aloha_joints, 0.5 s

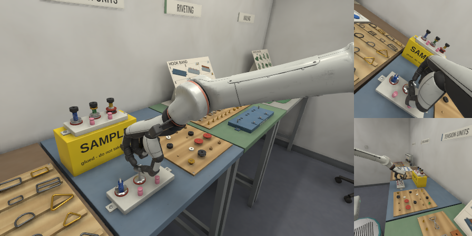R joints 4 1 111 -8 32 1, 653 -17 53, 7 9 -99, 98 -20 5, 11, tips 25 42 155, 25 88 157, 9 61 104, -14 57 93, -31 56 83. Torso joints 334. Camera 369 363 441, 37 -83 -42, -90 -43 5
[0.077, 0.016, 1.935, -0.142, 0.560, 0.016, 0.08, 0.025, 0.042, 0.155, 0.025, 0.088, 0.157, 0.009, 0.061, 0.104, -0.014, 0.057, 0.093, -0.031, 0.056, 0.083, 0.334]

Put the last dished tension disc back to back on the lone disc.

[0.077, 0.037, 1.973, -0.126, 0.491, 0.037, 0.07, 0.025, 0.043, 0.154, 0.025, 0.086, 0.156, 0.009, 0.061, 0.104, -0.014, 0.057, 0.093, -0.030, 0.056, 0.082, 0.334]
